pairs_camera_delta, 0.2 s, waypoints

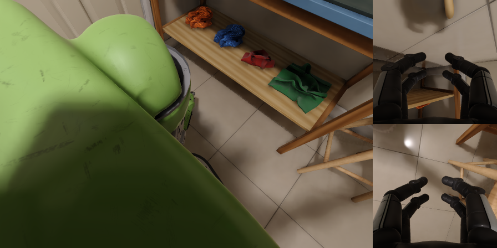R 668 236 408, -12 27 96, 53 -79 29, 24, tips 18 -20 146, 18 20 147, -18 20 147, -18 -20 147. L -1 -192 1012, 1 -38 93, -100 1 1, 32, tips 19 25 146, 18 -23 146, -18 -23 146, -18 23 146. Base. Head 58 64. Camera 967, 0 -43 -90

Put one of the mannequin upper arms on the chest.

R: position x=+0 y=+0 z=+0 grip=+1 thumb thumb_x=+0 thumb_y=+0 thumb_z=+0 index index_x=+0 index_y=+0 index_z=+0 middle middle_x=+0 middle_y=+0 middle_z=+0 ring ring_x=+0 ring_y=+0 ring_z=+0 | L: position x=-24 y=+34 z=+57 rotation rx=-11.4 ry=-6.7 rz=-16.4 grip=+5 thumb thumb_x=+0 thumb_y=+3 thumb_z=+1 index index_x=+0 index_y=-4 index_z=+1 middle middle_x=+0 middle_y=-4 middle_z=+1 ring ring_x=+0 ring_y=+4 ring_z=+1 | base forward=+0 left=+0 turn_left=+0.0 | head pan=-0.1 tilt=+0.0
